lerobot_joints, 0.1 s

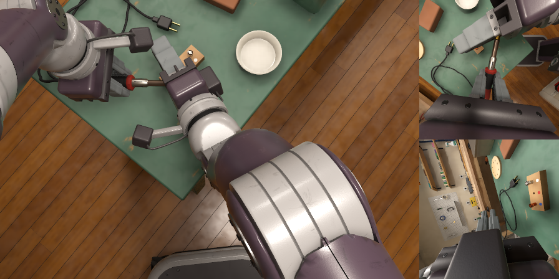R joints -22 56 35 80 0 -61 89, 595 30 135, 87 36 -34, -30 -15 -94, 6. L joints -4 53 14 71 21 43 69, 548 98 143, -2 -24 -97, -98 18 -2, 19. Torso joints 878. Camera 339 -13 824, 16 -2 -99, -11 -99 0
{"right_j1.pos": -22.2, "right_j2.pos": 55.7, "right_j3.pos": 35.2, "right_j4.pos": 80.3, "right_j5.pos": -0.3, "right_j6.pos": -61.5, "right_j7.pos": 88.7, "right_grip.pos": 7, "left_j1.pos": -4.5, "left_j2.pos": 53.5, "left_j3.pos": 14.5, "left_j4.pos": 71.1, "left_j5.pos": 20.5, "left_j6.pos": 42.9, "left_j7.pos": 68.6, "left_grip.pos": 20, "t1.pos": 878.0}

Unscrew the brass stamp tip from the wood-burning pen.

{"right_j1.pos": -22.6, "right_j2.pos": 56.2, "right_j3.pos": 34.9, "right_j4.pos": 79.6, "right_j5.pos": 0.1, "right_j6.pos": -61.0, "right_j7.pos": 88.6, "right_grip.pos": 0, "left_j1.pos": -4.4, "left_j2.pos": 53.6, "left_j3.pos": 14.5, "left_j4.pos": 70.9, "left_j5.pos": 21.9, "left_j6.pos": 43.4, "left_j7.pos": 67.6, "left_grip.pos": 0, "t1.pos": 878.0}
